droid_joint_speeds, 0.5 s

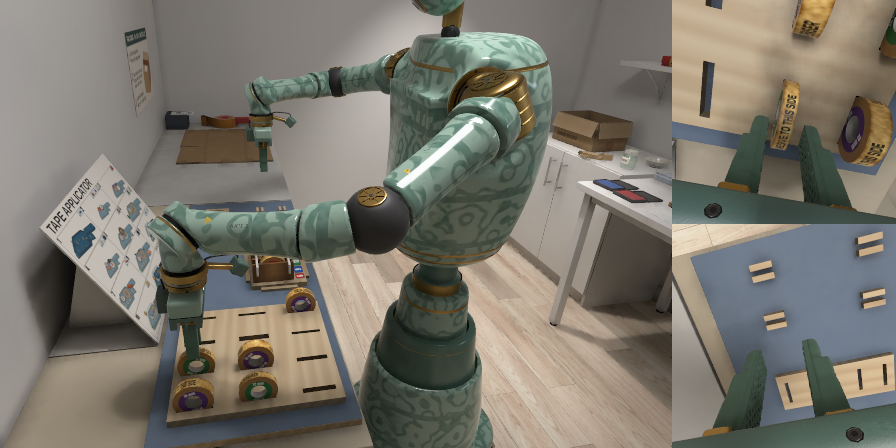R joints 65 66 -67 106 112 -109 71, 431 -364 176, -1 -1 -100, -4 100 -1, 30. L joints 67 36 -69 62 99 -99 57, 565 320 88, 0 1 -100, -5 100 1, 26. Torso joints 381. Base. Camera 448 948 602, -17 -89 -43, -99 17 4

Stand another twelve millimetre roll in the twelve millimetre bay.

[0.00, 0.00, 0.00, 0.00, 0.00, 0.00, 0.00, 0.73, 0.00, 0.00, 0.00, 0.00, 0.00, 0.00, 0.00, 0.91, 0.000, 0.000, 0.000, 0.000]
